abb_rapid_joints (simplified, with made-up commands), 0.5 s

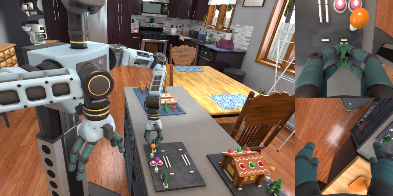R joints -14 102 30 134 -72 93 160, 332 -291 290, 0 0 -100, 36 93 0, 112, tips 19 -66 131, 19 66 131, -19 66 131, -19 -66 131. L joints 80 51 -115 124 -124 54 -65, 371 120 41, 17 -21 -96, -85 -52 -4, 0, tips 19 8 131, 19 -9 131, -19 -8 130, -19 8 130. Torso joints 780. Base. Camera 557 -601 653, -29 86 -43, 93 35 8
T_ROB_R: MoveAbsJ [-14.4,101.5,29.7,134.4,-71.6,92.7,160.0], v10, fine, tool0;
T_ROB_R: g_MoveTo 111.7;
T_ROB_R: Set_thumb [18.6,-65.9,131.1];
T_ROB_R: Set_index [18.6,65.8,131.2];
T_ROB_R: Set_middle [-18.6,65.8,131.2];
T_ROB_R: Set_ring [-18.6,-65.8,131.2];
T_ROB_L: MoveAbsJ [80.2,50.8,-115.5,123.9,-124.3,53.7,-64.8], v10, fine, tool0;
T_ROB_L: g_MoveTo 0.1;
T_ROB_L: Set_thumb [18.6,7.7,130.6];
T_ROB_L: Set_index [18.6,-8.5,131.1];
T_ROB_L: Set_middle [-18.6,-8.3,130.2];
T_ROB_L: Set_ring [-18.6,8.1,130.0];
Set_torso [779.9];
Set_base [0.0,0.0,0.0];

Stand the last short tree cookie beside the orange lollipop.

T_ROB_R: Set_index [18.6,65.7,131.2];
T_ROB_R: Set_middle [-18.6,65.7,131.2];
T_ROB_R: Set_ring [-18.6,-65.7,131.2];
T_ROB_L: MoveAbsJ [80.3,50.9,-115.5,124.0,-124.2,53.8,-64.8], v10, fine, tool0;
T_ROB_L: g_MoveTo 13.9;
T_ROB_L: Set_thumb [18.6,15.7,131.0];
T_ROB_L: Set_index [18.6,-16.6,131.5];
T_ROB_L: Set_middle [-18.6,-16.3,130.6];
T_ROB_L: Set_ring [-18.6,16.1,130.5];
Set_base [-0.1,0.0,0.0];
